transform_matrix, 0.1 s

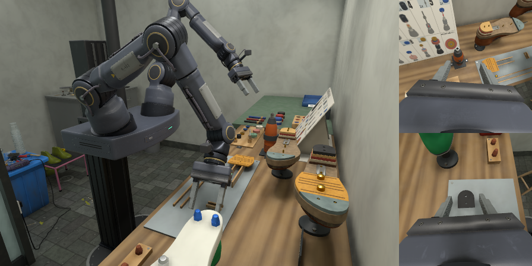R 494 -279 836, 4 -67 -74, -100 -7 1, 64. L 475 284 1067, 63 -23 -74, -34 -94 0, 70. Base. Camera 728 -788 1249, -41 85 -33, 90 43 -2
right matrix: 0.057 -0.998 0.040 0.494 -0.740 -0.070 -0.669 -0.279 0.671 0.008 -0.742 0.836; gripper: 0.064
left matrix: 0.698 -0.343 0.629 0.475 -0.255 -0.939 -0.229 0.284 0.669 0.000 -0.743 1.067; gripper: 0.070
base: 0.000 0.000 0.000

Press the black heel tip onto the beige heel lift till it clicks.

right matrix: 0.049 -0.998 0.033 0.494 -0.743 -0.058 -0.667 -0.280 0.668 0.008 -0.744 0.835
left matrix: 0.698 -0.343 0.629 0.475 -0.255 -0.939 -0.229 0.284 0.669 -0.001 -0.743 1.067
